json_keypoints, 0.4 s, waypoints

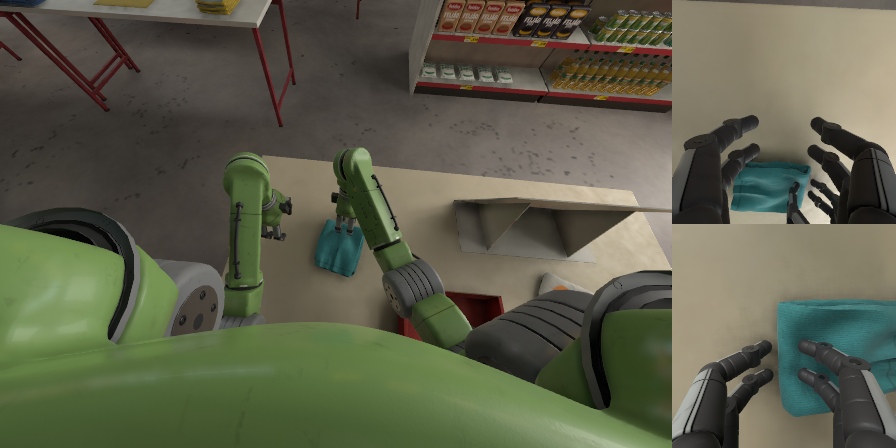R 411 7 19, -16 0 -99, -98 15 16, 28, tips 19 -21 146, 18 24 147, -18 24 146, -18 -21 147. L 355 204 100, 10 0 -99, 99 -4 10, 57, tips 18 37 146, 18 -36 147, -18 -36 147, -18 37 147. Base. Camera 91 8 698, 42 5 -91, 11 -99 0
{"right": {"points": [430.0, 7.6, 137.6, 434.5, 3.6, 15.3, 387.4, 10.7, 22.9], "thumb": [18.6, -20.6, 146.5], "index": [18.4, 23.6, 146.7], "middle": [-18.4, 23.7, 146.0], "ring": [-18.4, -20.9, 146.6]}, "left": {"points": [342.8, 204.0, 219.5, 393.4, 202.4, 104.1, 316.6, 205.9, 96.2], "thumb": [18.2, 37.0, 146.4], "index": [18.4, -36.3, 146.8], "middle": [-18.4, -36.4, 146.8], "ring": [-18.4, 36.9, 146.8]}, "base": [0.0, 0.0, 0.000]}

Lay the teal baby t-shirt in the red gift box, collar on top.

{"right": {"points": [424.3, 8.6, 134.4, 421.9, 4.9, 13.4, 389.1, 10.0, 18.5], "thumb": [18.6, -12.3, 146.5], "index": [18.4, 16.1, 146.6], "middle": [-18.4, 17.4, 146.2], "ring": [-18.4, -12.9, 146.7]}, "left": {"points": [343.1, 204.0, 219.4, 393.8, 202.5, 104.0, 316.7, 206.0, 96.1], "thumb": [18.2, 36.8, 146.7], "index": [18.4, -36.6, 146.9], "middle": [-18.4, -36.8, 146.8], "ring": [-18.4, 36.8, 147.0]}, "base": [0.1, 0.1, 0.000]}
